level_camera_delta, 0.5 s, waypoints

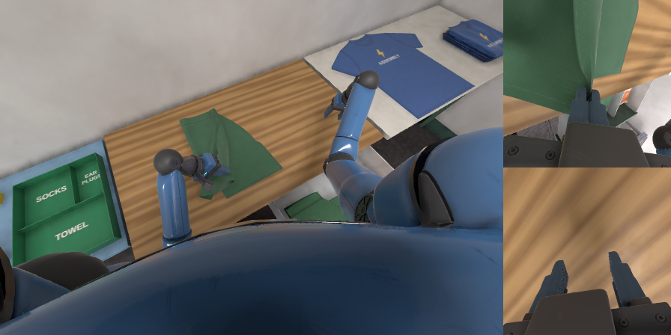R 382 647 581, -7 97 22, 99 10 -14, 55. L -97 610 276, 59 78 23, 68 -63 38, 5. Base. Camera 894, 0 90 43, 100 0 0

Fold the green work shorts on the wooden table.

R500500500 L538482516509486526495 B500500500
